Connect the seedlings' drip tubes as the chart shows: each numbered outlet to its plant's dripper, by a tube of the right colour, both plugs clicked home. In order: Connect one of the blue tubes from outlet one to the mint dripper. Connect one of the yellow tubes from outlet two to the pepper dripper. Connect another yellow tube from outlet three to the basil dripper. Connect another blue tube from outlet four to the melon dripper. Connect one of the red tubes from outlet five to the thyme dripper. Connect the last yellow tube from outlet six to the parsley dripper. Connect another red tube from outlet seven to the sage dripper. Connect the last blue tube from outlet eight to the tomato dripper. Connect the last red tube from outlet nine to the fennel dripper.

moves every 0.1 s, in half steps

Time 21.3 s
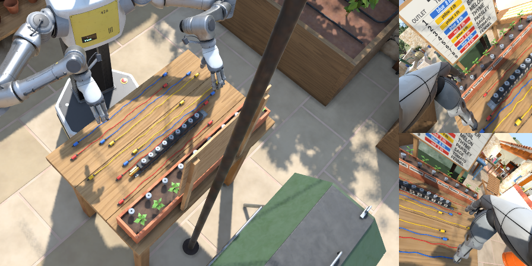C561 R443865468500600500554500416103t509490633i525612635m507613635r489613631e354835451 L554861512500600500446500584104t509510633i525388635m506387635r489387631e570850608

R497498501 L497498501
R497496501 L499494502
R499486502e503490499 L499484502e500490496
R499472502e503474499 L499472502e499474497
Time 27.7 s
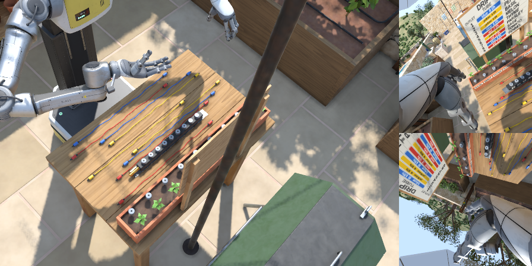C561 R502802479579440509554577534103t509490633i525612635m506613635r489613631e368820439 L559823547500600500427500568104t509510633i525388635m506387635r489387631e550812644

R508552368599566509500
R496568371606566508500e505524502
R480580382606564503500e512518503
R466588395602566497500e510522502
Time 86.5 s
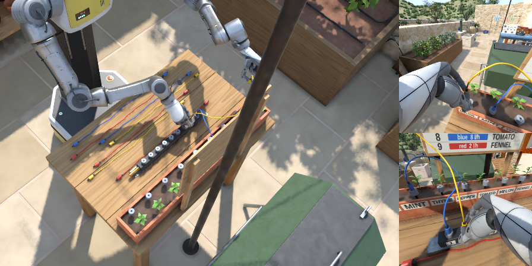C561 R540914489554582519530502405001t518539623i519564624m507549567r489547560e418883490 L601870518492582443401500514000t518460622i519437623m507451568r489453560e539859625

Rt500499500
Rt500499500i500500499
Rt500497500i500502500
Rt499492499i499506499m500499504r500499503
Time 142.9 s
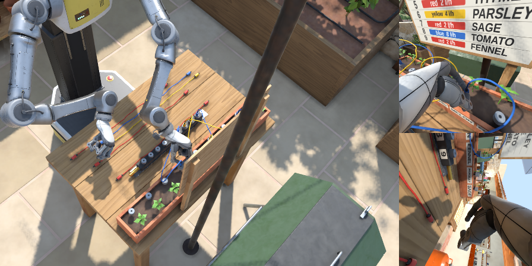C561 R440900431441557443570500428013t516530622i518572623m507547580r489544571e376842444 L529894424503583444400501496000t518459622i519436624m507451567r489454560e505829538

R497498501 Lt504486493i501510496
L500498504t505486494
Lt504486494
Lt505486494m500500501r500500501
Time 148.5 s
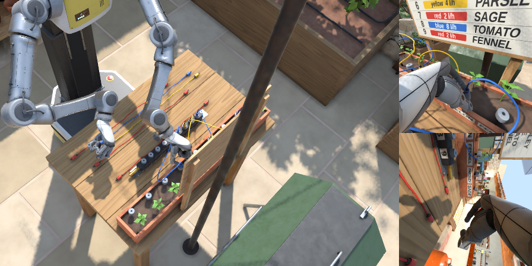C561 R440900432441557443570500428010t517532622i518570624m507547580r489543572e376842444 L530899425502582442400500496003t518462622i518434624m507451567r489454560e503832539

Lt498511499i499492499m500501506r500502505
Lt499509500i499493499r500503507
Lt499505500i500497500m500500506r500503507
Li500501500m500500506r500501506
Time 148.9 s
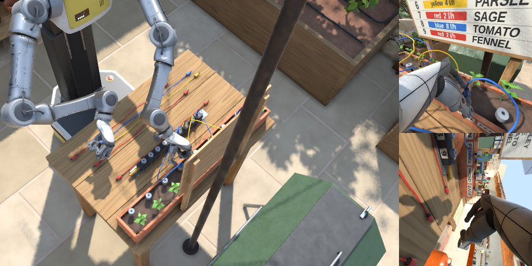C561 R440900432441557443570500428010t517531622i518570624m507547580r489543572e376842444 L529899424502582442400500496015t516471622i518427624m507452575r489457568e503832539

Lm500501506
hold
Lr500500501
Lm500500501
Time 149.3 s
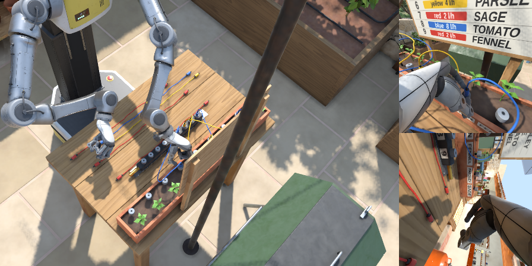C561 R440900432441557443570500428010t517531622i518570624m507547580r489543572e376842444 L529899424502582442400500496014t516471622i518428623m507453579r489457571e503832539

hold
hold
L499496506
hold
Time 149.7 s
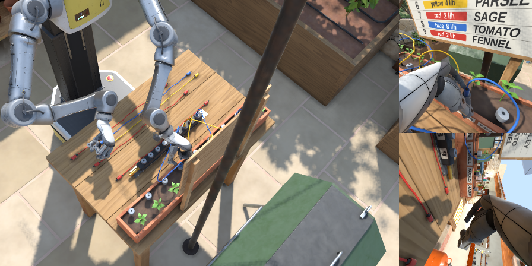C561 R440900432441557443570500428010t517531622i518570624m507547580r489543572e376842444 L529899425502582442400500496014t516471622i518428623m507453580r489457571e503832539

L500496504
L500496504
hold
L499494506
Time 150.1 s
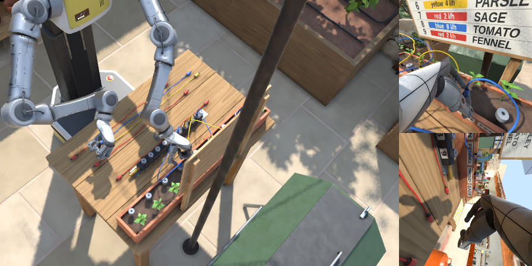C561 R440900432441557443570500428010t517531622i518570624m507547580r489543572e376842444 L529898425502582442400500496014t516471622i518428623m507453580r489457571e503832539

L499492508
L500482515
L500470524e533472510
L499452537e552456521
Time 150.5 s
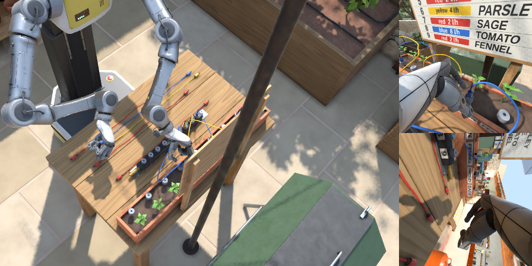C561 R440900432441557443570500428010t517531622i518570624m507547580r489543572e376842444 L529894428503581442400500496014t516471622i518428623m507453580r489457571e509828541

L498432549e566446534
L497418562e571438542
L496414568502502501500e566432544
R498500504 L490422572507504499500
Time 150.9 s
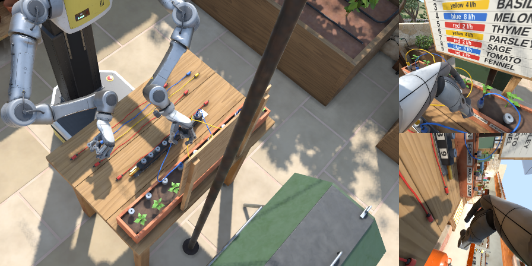C561 R440900432441557443570500428010t517531622i518570624m507547580r489543572e376842444 L529877441503582442400501496014t516471622i518428623m507453580r489457571e524815550

R498504504 L481438581515506496500
R499506502e502506501 L474452589523510493500e535440535
R501508503 L468466597531512490500e523438528
R501510503 L464474602535512489500e519444526
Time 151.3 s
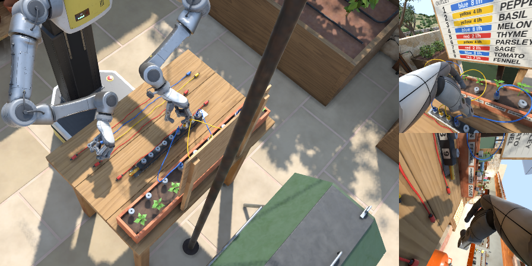C561 R440902432441557443570500428010t517531622i518570624m507547580r489543572e376843444 L522868461505590457400507504014t516471622i518428623m507453580r489457571e533801559

R499508502 L461476603536512488500e513448521
R499508502 L463478599536514488500e504444515
R501510503 L466484597536514488500
R501508503 L478496589536514488500
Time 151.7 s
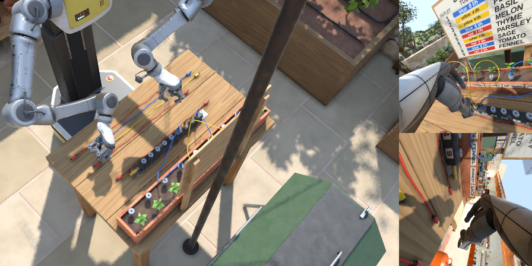C561 R440905432441557443570500428010t517531622i518570624m507547580r489543572e377845445 L515864483511597479403514517014t516471622i518428623m507453580r489457571e535790564

R499506502 L492514577536514488500
R499506502 L506532566538512488500
R501504503 L516546557538512488500e496500494
R501504503 L522552554536514488500e498504495
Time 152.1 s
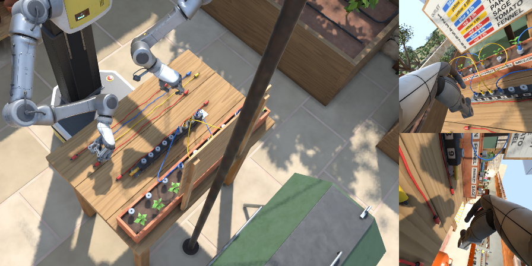C561 R440906432441557443570500428010t517531622i518570624m507547580r489543572e377845445 L517872497519598504406517531014t516471622i518428623m507453580r489457571e535788565

R498504504 L522552554534514487500e497512492
R498502504 L522552554534514487500e494514489
R501502503 L521552551534514487500
R501504503 L521552551534514487500
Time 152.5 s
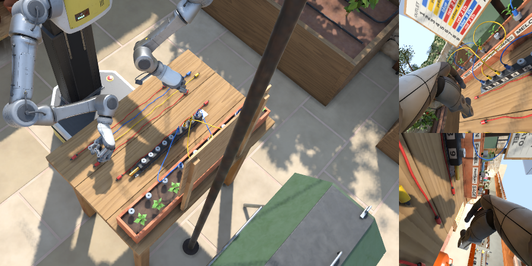C561 R440907432441557443570500428010t517531622i518570624m507547580r489543572e377846445 L523884509530592526412516545014t516471622i518428623m507453580r489457571e535790563

R499504502 L522554554533512489500
R499504502 L522554554532512488500
R498502504 L521554551532514486500
R498502504 L521554551534514487500e486532478
